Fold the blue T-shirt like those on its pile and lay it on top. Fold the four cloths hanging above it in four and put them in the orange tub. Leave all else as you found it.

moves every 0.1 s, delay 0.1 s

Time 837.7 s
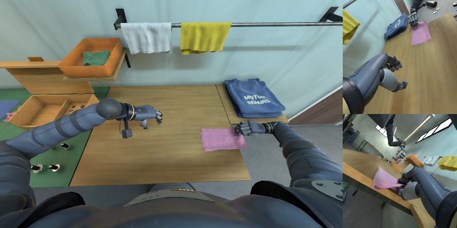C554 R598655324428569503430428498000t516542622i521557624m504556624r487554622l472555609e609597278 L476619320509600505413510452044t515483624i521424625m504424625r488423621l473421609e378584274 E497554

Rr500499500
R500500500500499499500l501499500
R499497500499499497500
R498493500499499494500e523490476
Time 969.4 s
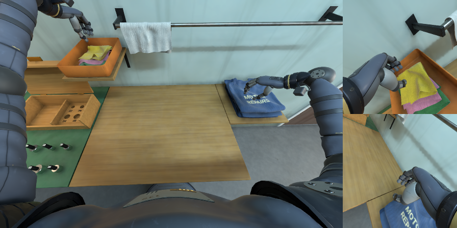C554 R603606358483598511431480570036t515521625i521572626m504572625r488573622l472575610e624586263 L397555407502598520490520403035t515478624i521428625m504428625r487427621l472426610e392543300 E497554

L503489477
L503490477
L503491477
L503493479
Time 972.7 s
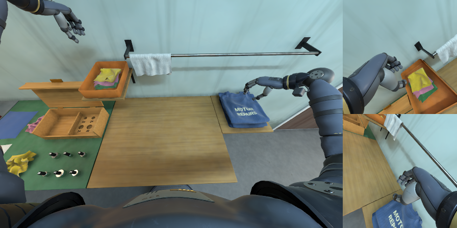C554 R603607358483598511431480570036t515521625i521572626m504572625r488573622l472575610e623586263 L399549390502598520490520403035t515478624i521428625m504428625r487427621l472426610e379546289 E497554

hold
hold
R499498500
R495497504502499502500
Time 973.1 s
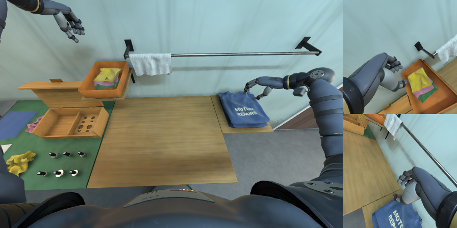C554 R603607358483598511431480570036t515521625i521572626m504572625r488573622l472575610e623586263 L399549389502598520490520402035t515478624i521428625m504428625r487427621l472426610e379546289 E497554

R488494509505498504500e498501504
R481490514509497506500e497502505
R474485518512496508500e495504507
R467479522514496511500e493505510
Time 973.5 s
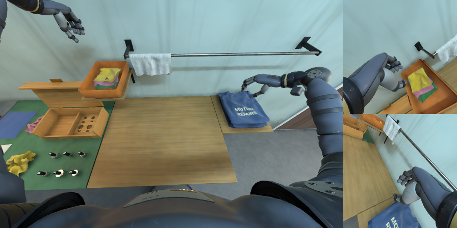C554 R597603363476595519431469565036t515521625i521572626m504572625r488573622l472575610e622588266 L399549389502598520490520402035t515478624i521428625m504428625r487427621l472426610e379546289 E497554

R462473525517496514500e491506513
R458466528519497516500e490506515
R455460529520498518500e488506518
R454453529521499520500e486505520
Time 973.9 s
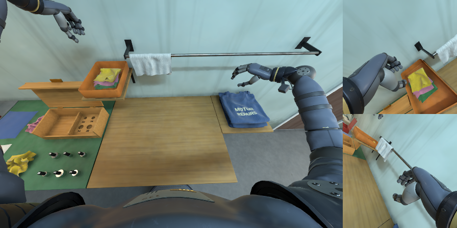C554 R582592373458583537436444552036t515521625i521572626m504572625r488573622l472575610e619589270 L399549389502598520490520402035t515478624i521428625m504428625r487427621l472426610e379546289 E497554

R454447529521501522500e484505522
R456443529519504523500e482504524
R459442528516506524500e480502526
R461443528513508525500e478500527
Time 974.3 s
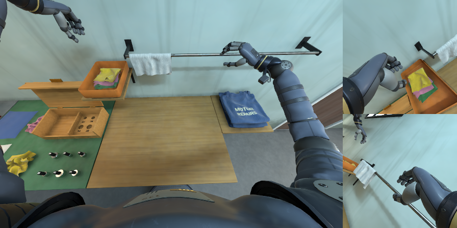C554 R561569387438552559459415531036t515521625i521572626m504572625r488573622l472575610e612591280 L399549389502598520490520402035t515478624i521428625m504428625r487427621l472426610e379545289 E497555

R463448528509509524500e477497529
R463454527503510522500e476494530
R461462527497510519500e474492529
R457471525492509515500
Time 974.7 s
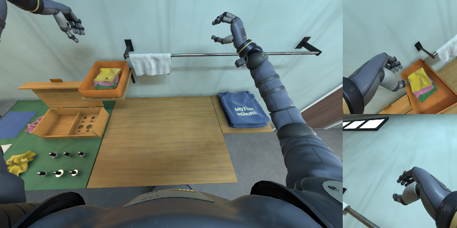C554 R543543401434519573498403523036t515521625i521572626m504572625r488573622l472575610e600588296 L399549389502598520490520402035t515478624i521428625m504428625r487427621l472426610e379545289 E497555

R453482522487508511500e472486528
R449493518483507506500e472484527
R444504512480505500500e473481525
R444511505478503495500e474479523
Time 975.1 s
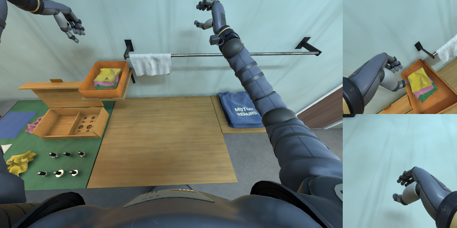C554 R522537411440526575514411542036t515521625i521572626m504572625r488573622l472575610e588580307 L399549389502598520490520402035t515478624i521428625m504428625r487427621l472426610e379546289 E497554

R447517499477502491500e476477520
R454522493477501487500e478477517
R464524489478501484500e481477514 L500499499
R474525487480501483500e484477512
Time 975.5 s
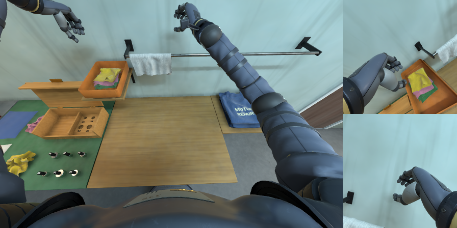C554 R501547409448558563504428570036t515521625i521572626m504572625r488573622l472575610e579571315 L399549389502598520490520402035t515478624i521428625m504428625r487427621l472426610e380546289 E497554

R483523486481501484500e486478510
R491521486482502484500e488482507
R498518487484502485500
R502515488486502486500
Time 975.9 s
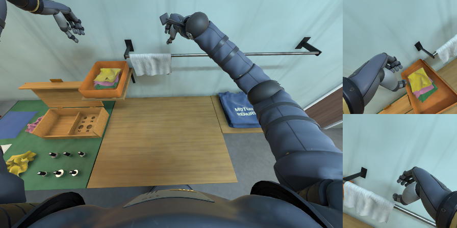C554 R495556403463581546492448585036t515521625i521572626m504572625r488573622l472575610e574565318 L399549389502598520490520402035t515478624i521428625m504428625r487427621l472426610e379546289 E497554

R505511488488502488500
R506508489490502490500
R506507490491502491500
R505505492493502493500
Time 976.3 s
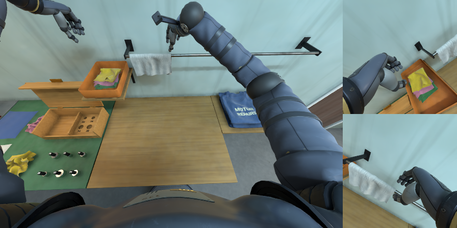C554 R497562398480593531487467593036t515521625i521572626m504572625r488573622l472575610e571559320 L399549389502598520490520402035t515478624i521428625m504428625r487427621l472426610e379546289 E497554

R504503495495501495500
R502502497
R501500499499500499500
hold
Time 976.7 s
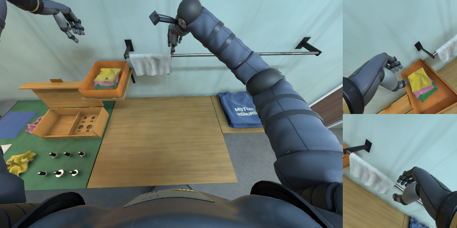C554 R499564395488597523486475596036t515521625i521572626m504572625r488573622l472575610e570557320 L399549389502598520490520402035t515478624i521428625m504428625r487427621l472426610e379546289 E497554

hold
hold
L507501501
R499500501 L515502502500500499500
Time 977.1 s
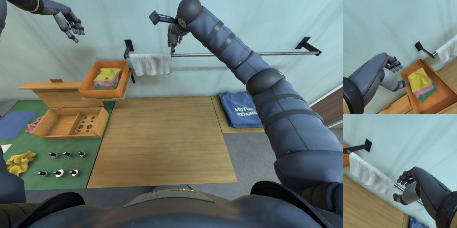C554 R499564395489597523486475596036t515521625i521572626m504572625r488573622l472575610e570557320 L399549389502598520490520402035t515478624i521428625m504428625r487427621l472426610e379546289 E497554

R498501503 L523503504
R497501505 L529504505501500499500
R497501505 L531506505501499499500
R497501504 L531507505501499498500
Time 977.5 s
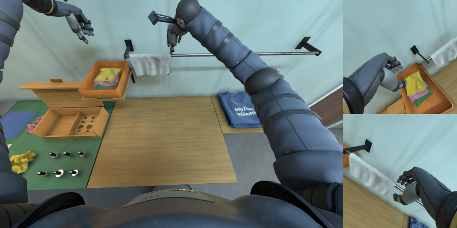C554 R497565397489597523486476596036t515521625i521572626m504572625r488573622l472575610e568556320 L411551391503598521491521403035t515478624i521428625m504428625r487427621l472426610e382547292 E497554

R497501504 L531508506
R497501504 L531509506501500499500
R497501504 L530510506501500498500
R497502504 L530510506501500498500
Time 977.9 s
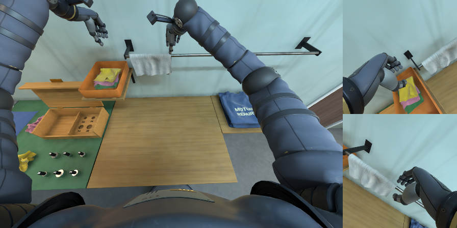C554 R496565398489597523486475596036t515521625i521572626m504572625r488573622l472575610e567556321 L423554394505597522492522403035t515478624i521428625m504428625r487427621l472426610e386549295 E497554

R497502504 L529511507
R497501504 L529513507501499499500
R497501504 L528514507501499498500e510503508
R497502504 L527514507e511503508
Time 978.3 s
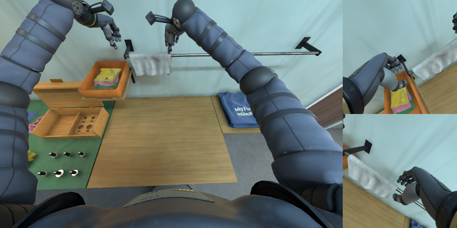C554 R495566400489597523486475596036t515521625i521572626m504572625r488573622l472575610e564556321 L437560397508597523494524403035t515478624i521428625m504428625r487427621l472426610e392551300 E497554

R497502504 L524513506501500499500
R497501503 L521512505501500499500
R498501502 L515510504500500499500
R499500501 L510507503500500499500
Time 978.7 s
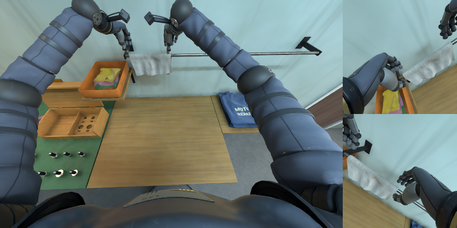C554 R494566402489597523486476596036t515521625i521572626m504572625r488573622l472575610e562556321 L446565400509597524494524403035t515478624i521428625m504428625r487427621l472426610e396553303 E497554

L505503501
R500500500
hold
hold
R500502503 L500500500
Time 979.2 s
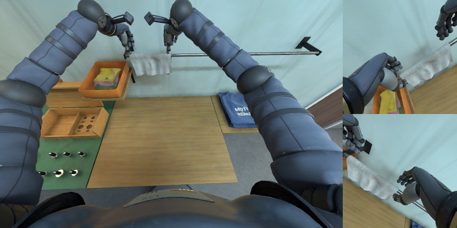C554 R494566402489597523486475596036t515521625i521572626m504572625r488573622l472575610e562556321 L448566400510597524494524403035t515478624i521428625m504428625r487427621l472426610e397554304 E497554

R499505507
R499510511
R499513513
R500515513
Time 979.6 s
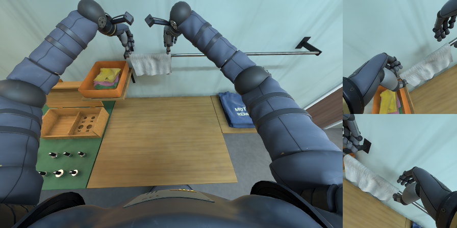C554 R493570406489597523486476596036t515521625i521572626m504572625r488573622l472575610e560556322 L448566400509597524494524403035t515478624i521428625m504428625r487427621l472426610e397554304 E497554

R500516511
R500517509
R500517508
R500517505
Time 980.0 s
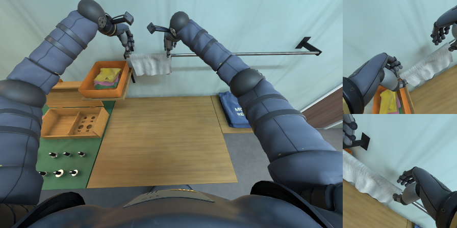C554 R493577410489597523486476596036t515521625i521572626m504572625r488573622l472575610e558559321 L448566400510597524494524403035t515478624i521428625m504428625r487427621l472426610e397554304 E497554

R500515501
R500511499
R501507498
R501503498
